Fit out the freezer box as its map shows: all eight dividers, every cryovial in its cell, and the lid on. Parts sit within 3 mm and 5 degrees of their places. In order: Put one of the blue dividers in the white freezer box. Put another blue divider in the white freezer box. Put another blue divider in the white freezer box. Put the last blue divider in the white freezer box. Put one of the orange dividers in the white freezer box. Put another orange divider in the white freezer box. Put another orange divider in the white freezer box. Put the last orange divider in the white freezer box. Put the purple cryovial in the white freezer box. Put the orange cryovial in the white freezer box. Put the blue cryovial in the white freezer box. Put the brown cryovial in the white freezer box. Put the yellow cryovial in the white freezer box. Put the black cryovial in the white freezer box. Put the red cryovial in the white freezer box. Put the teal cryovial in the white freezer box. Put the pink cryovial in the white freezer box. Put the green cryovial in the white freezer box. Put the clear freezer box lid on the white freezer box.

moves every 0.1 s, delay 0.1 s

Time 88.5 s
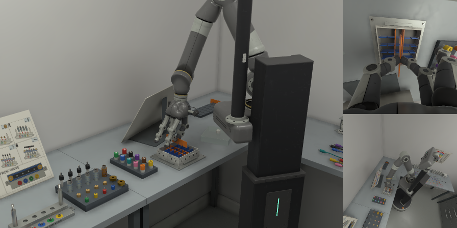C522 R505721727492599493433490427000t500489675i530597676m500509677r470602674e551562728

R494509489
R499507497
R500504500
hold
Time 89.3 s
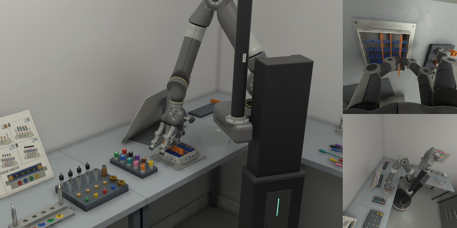C522 R502726720492599493433489427000t500489675i530597676m500509677r470602674e544565725

R500505500
R499506500
R499505500
R500505500
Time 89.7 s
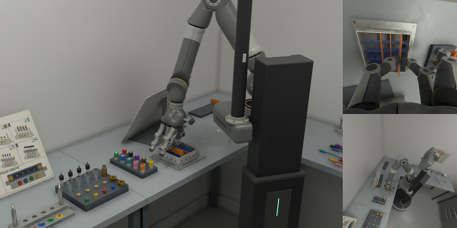C522 R501728720492599493433489427000t500489675i530597676m500509677r470602674e542566725

R501505500
R501506500
R500506500
R500505500
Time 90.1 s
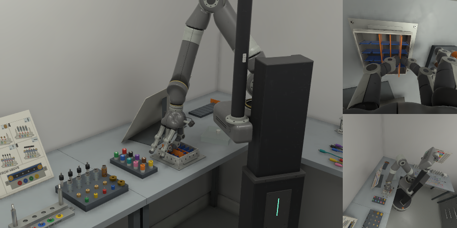C522 R501730720492599493433489427000t500489675i530597676m500509677r470602674e540568726

R500505500
R500505500
R500503500
hold
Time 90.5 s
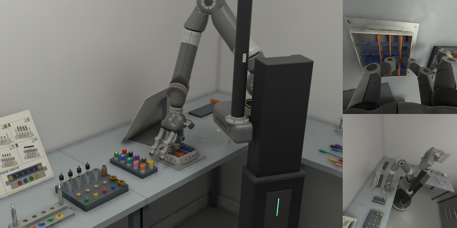C522 R501733720492599493433489427000t500489675i530597676m500509677r470602674e538570726

R501500500
hold
Rt500513494m500479490r500506497
R500499500t500505498m500491497r500502499
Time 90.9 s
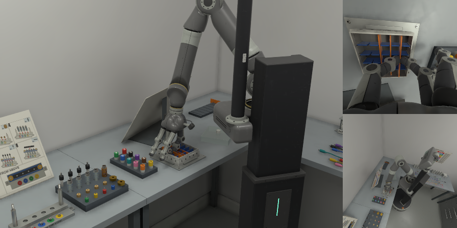C522 R501733720492599493433489427000t500489675i530597676m500509677r470602674e537570726

Rt500499500m500501500r500499500
R500498500t500498500m500502500
Rt500497500m500503500r500498501
Rm500502499
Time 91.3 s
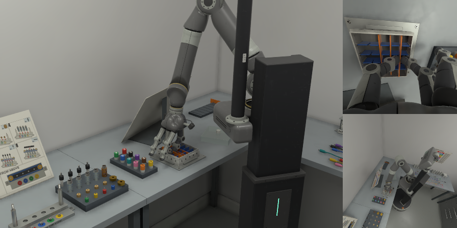C522 R501732720492599493433489427000t500488675i530597676m500511678r470602674e538570726

R500499500t500498500i500505497r500505498
Ri500508496m500501500r500506496
R500499500t500498500i500516490m500501501r500513491
R500492501i500516490m500501501r500508495
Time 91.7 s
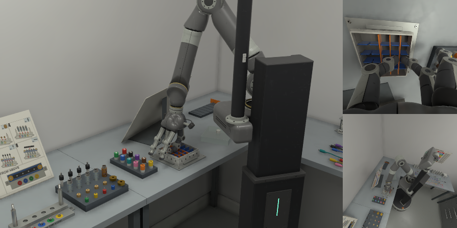C522 R501732720492599493433489427004t500485675i530601674m500513677r470606672e538569726

R501483501500501500500t500496500i500515490m500503500r500516488
R506477508500505500500i500512490m500503500r500510492
R511476518500510500500i500508493r500508493
R515484527499514500500i500506495r500506495
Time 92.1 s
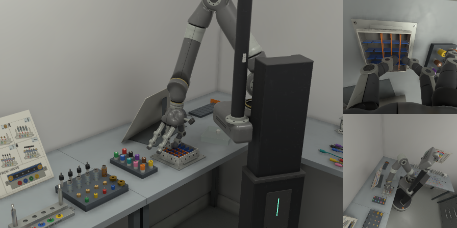C522 R502725721492599493430489429010t500482675i530619662m500515678r470619662e545565725

R518494532499517500500
R519499533500519499500
R519500533500519499500
R518500533500518500500
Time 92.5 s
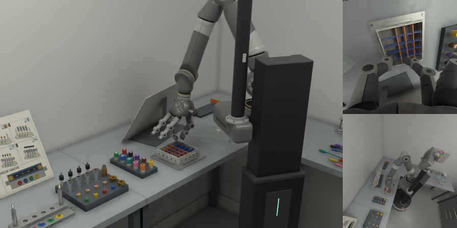C522 R510721735490599495415489449012t500481676i530625657m500516678r470624657e554561729

R519500534501518500500
R519500534501518500500
R519500533500519500500
R518500534500519500500
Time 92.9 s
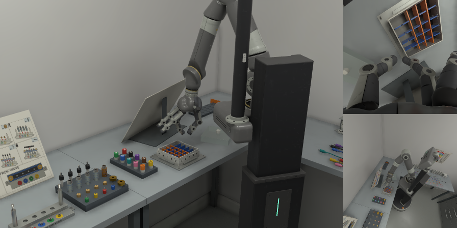C522 R518721750489599498404489475012t500481676i530625657m500516678r470625657e559561735

R517500535500518499500
R517500534500518499500
R517500534501518500500
R516500535501518500500
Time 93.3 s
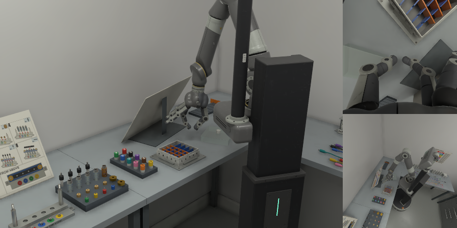C522 R526721765489599500401489504012t500481676i530625657m500516678r470625657e563561740

R516500535500518500500
R515500536500519500500
R515500535501519500500
R514500536501518500500
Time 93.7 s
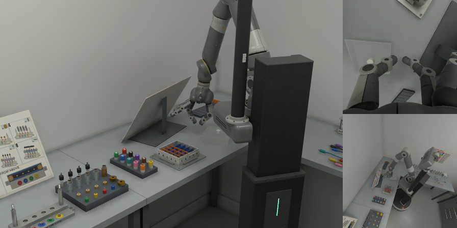C522 R533721781489599503406489532012t500481676i530625657m500516678r470625657e565563745

R513500535500518500500e494506508
R513500536500518499500e493507508
R512500536501518499500e495507510
R513500536501518500500e495508511
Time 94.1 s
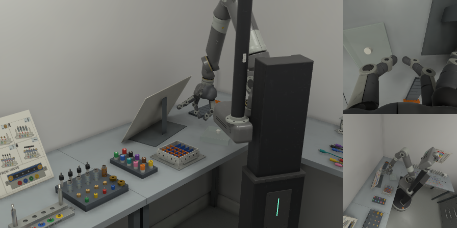C522 R539721797491599506419489558012t500481676i530625657m500516678r470625657e564565749

R512500536500518500500
R512500536500518500500
R511500537501519500500
R512500537501519500500
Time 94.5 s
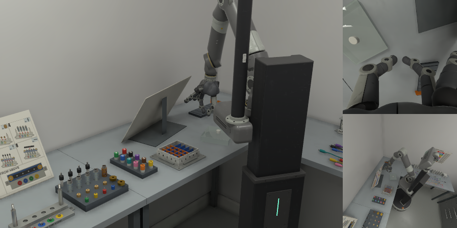C522 R545721814493599508439489578012t500481676i530625657m500516678r470625657e561570755

R511500536501518500500
R511500537501518500500
R511500537501518500500
R511500537500518500500
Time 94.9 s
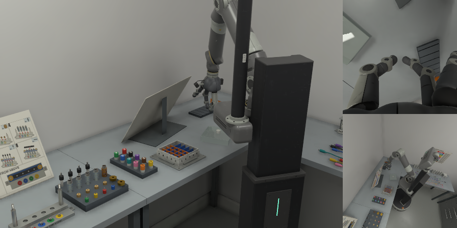C522 R550721830496599511464489593012t500481676i530625657m500516678r470625657e558575761

R511500536500518500500
R511500537501518500500
R511500537501518500500
R510500537501518500500
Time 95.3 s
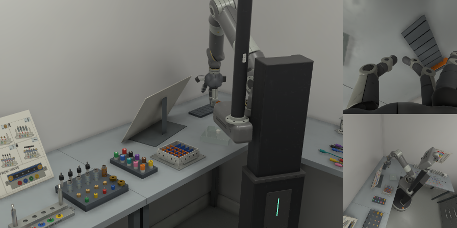C522 R555721847499599511492489599012t500481676i530625657m500516678r470625657e554584769

R510500537501518500500
R510500537501518500500
R510500537501519500500
R510500537501518500500e495530518
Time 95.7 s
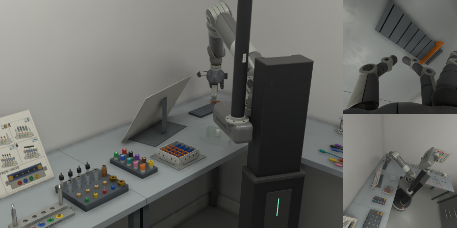C522 R560721864503599511520489597012t500481676i530625657m500516678r470625657e552594777

R511500537501518500500
R511500538501518500500
R511500538501518500500
R510506536501517500500
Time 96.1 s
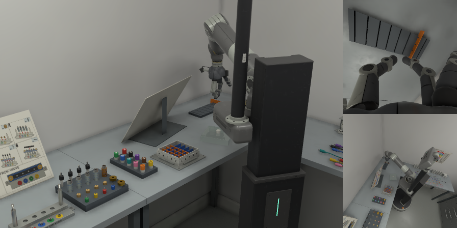C522 R565721880506599510547489587012t500481676i530625657m500516678r470625657e551609785

R508514532501516500500
R506518521501510500500
R503518510501504500500
R501513503
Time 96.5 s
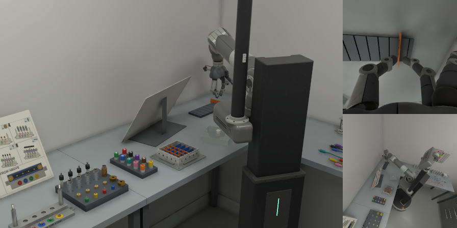C522 R569727894508599508566488574012t500481676i530625657m500516678r470625657e557626794

R499507501
hold
R500500500
hold
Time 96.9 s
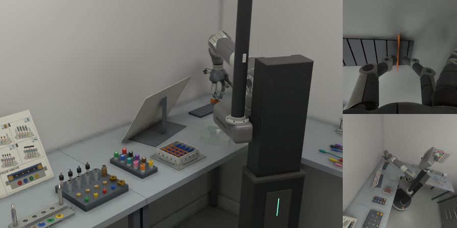C522 R569730895509599509567488574012t500481676i530625657m500516678r470625657e558630795

hold
R500506498500500501500
R501512497
R501514498
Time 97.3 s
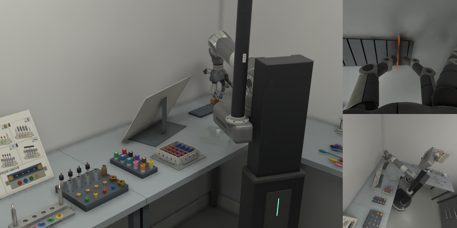C522 R569731894508599509567488574012t500481676i530625657m500516678r470625657e558629795

R500512499
R500507499
hold
hold
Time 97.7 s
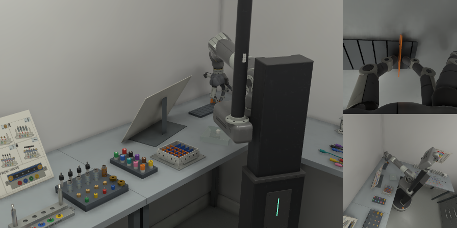C522 R569736894508599509567488574012t500481675i530625657m500516678r470625657e558631796

Rt500503500m500496500
Rt500504500m500495500
hold
Rt500504500m500495500
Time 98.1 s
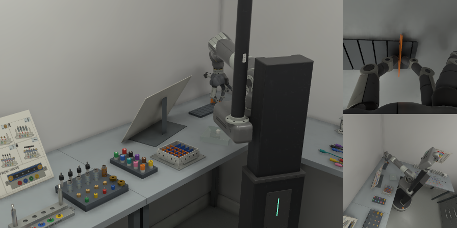C522 R569736894508599509567488574006t500484675i530625657m500513678r470625657e558631796

Rt500504500m500495500
Rm500495500
Rt500499500m500499499
Rt500505497i500498501m500490495r500498501
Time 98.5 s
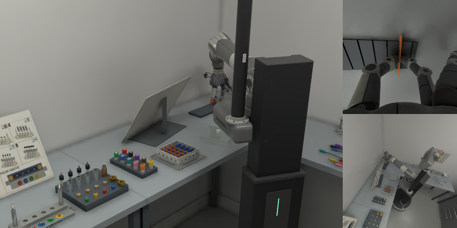C522 R569736894508599509567488574000t500487676i530625657m500509679r470625657e558631796

Rt500511494i500495505m500481490r500495504
Rt500516492i500493506m500476487r500493506
Rt500515493i500492506m500477488r500492506
R500498500i500492506r500492506
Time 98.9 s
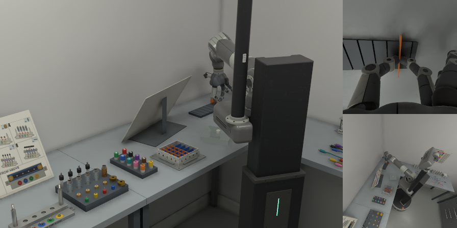C522 R569736894508599509567488574000t500488674i530619662m500507677r470619662e558631796

R500491500i500492506r500492506
R500481499t500514494i500492505r500492505
R499470495i500492505r500492505
R497466489i500492505r500492505
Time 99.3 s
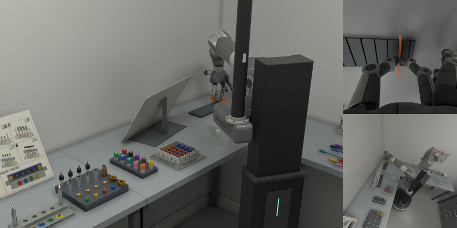C522 R569731893508599509567488574000t500488674i530609669m500507677r470609669e558628795

R495475474i500492505r500492505
R493488459i500493504r500492504e476461474
R491496451
R491499448
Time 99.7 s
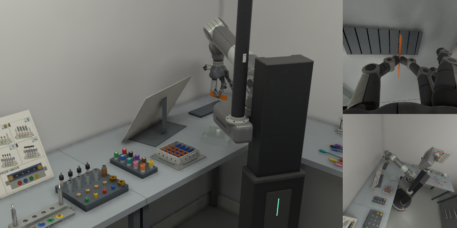C522 R566721880507599510567488574000t500488674i530600674m500508677r470599674e551612787

R491500447i500498501r500496501
R491500447
R489500447
R488500447498501500500
